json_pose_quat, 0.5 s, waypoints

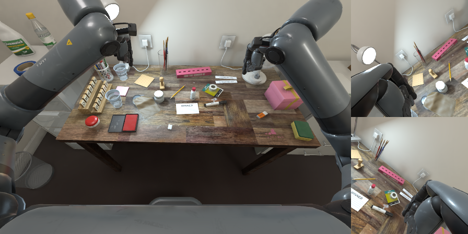R 548 -258 314, 0 0 -100, 100 0 0, 0, tips 25 43 81, 23 47 124, 6 44 75, -13 40 67. L 570 168 333, 0 0 -100, -100 0 0, 0, tips 24 -44 81, 24 -48 124, 6 -44 75, -13 -40 67. Base. Head 0 55. Camera 122 0 632, 57 0 -82, 0 -100 0
{"right": {"position": [0.548, -0.258, 0.314], "rotation": [0.000, -0.707, -0.707, 0.000], "gripper": 0.000, "thumb": [0.025, 0.043, 0.081], "index": [0.023, 0.047, 0.124], "middle": [0.006, 0.044, 0.075], "ring": [-0.013, 0.040, 0.067]}, "left": {"position": [0.570, 0.168, 0.333], "rotation": [0.000, 0.707, -0.707, 0.000], "gripper": 0.000, "thumb": [0.024, -0.044, 0.081], "index": [0.024, -0.048, 0.124], "middle": [0.006, -0.044, 0.075], "ring": [-0.013, -0.040, 0.067]}, "base": [0.000, 0.000, 0.000], "head": [-0.001, 0.958]}

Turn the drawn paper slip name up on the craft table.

{"right": {"thumb": [0.025, 0.043, 0.080], "index": [0.023, 0.048, 0.124]}, "left": {"position": [0.628, 0.157, 0.250], "rotation": [-0.003, 0.734, -0.637, 0.236], "thumb": [0.024, -0.044, 0.080], "index": [0.024, -0.047, 0.124]}}
